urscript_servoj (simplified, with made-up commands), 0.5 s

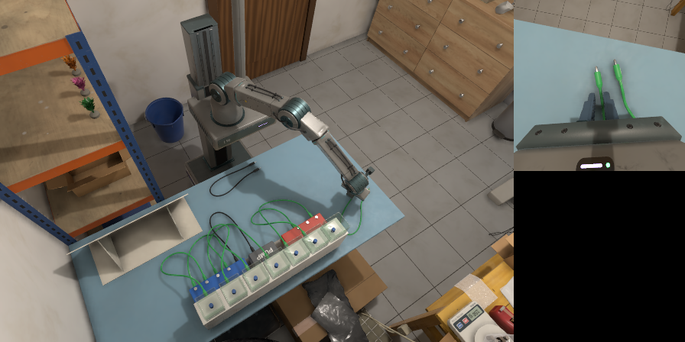R joints -17 68 4 56 24 58 -102, 676 304 17, -11 39 -92, 96 29 0, 15. Torso joints 508. Base. Camera 1020 -444 1266, -45 29 -84, 52 85 2
servoj([-0.2956, 1.1875, 0.0686, 0.9774, 0.4187, 1.0045, -1.7786])
rq_move(221)
set_torso([0.508])
set_base([0.000, 0.000, 0.0000])

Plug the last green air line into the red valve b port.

servoj([-0.2959, 1.1848, 0.0699, 0.9833, 0.4184, 1.0010, -1.7787])
rq_move(209)
set_base([0.000, 0.000, 0.0002])
